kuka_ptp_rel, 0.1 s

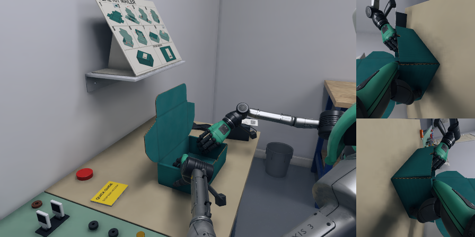R joints 44 33 -39 79 92 -58 -110, 590 -96 32, 61 28 -74, -34 94 8, 5, tips 16 35 124, 21 55 125, 4 55 125, -12 56 121, -27 57 109. L joints 41 56 -59 113 39 -32 -29, 524 131 30, 66 10 -74, -22 97 -6, 5, tips 14 -34 124, 21 -54 125, 3 -55 125, -13 -55 122, -28 -55 109. Torso joints 291. Base. Camera 66 636 521, 63 -69 -37, -74 -68 1

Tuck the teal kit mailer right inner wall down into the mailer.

R: PTP_REL {A1 1.02, A2 -1.01, A3 -0.04, A4 -2.10, A5 0.59, A6 -1.24, A7 -1.60}
R: GRIP(0.0)
L: PTP_REL {A1 -0.83, A2 -0.22, A3 0.72, A4 0.40, A5 -1.66, A6 -0.56, A7 1.57}
L: GRIP(0.0)
